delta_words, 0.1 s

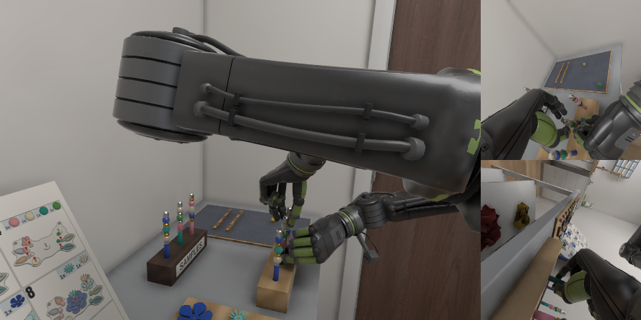R 104 334 585, -89 37 27, -29 0 -96, 0, tips 16 36 124, 17 56 126, 7 45 63, -10 43 56, -22 42 51. L 103 248 585, 0 100 0, 48 0 -88, 21, tips 15 -29 124, 24 -65 125, 7 -65 125, -10 -41 66, -21 -39 59. Base. Camera 404, 1 21 98, 100 -3 0

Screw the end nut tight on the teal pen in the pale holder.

R right 0t502514495i501486495m500500500r500500500l500500500 L right 1 away 1 ccw 26 open 1t500501500i500500500m500499500r500500499l500500500 B500500500
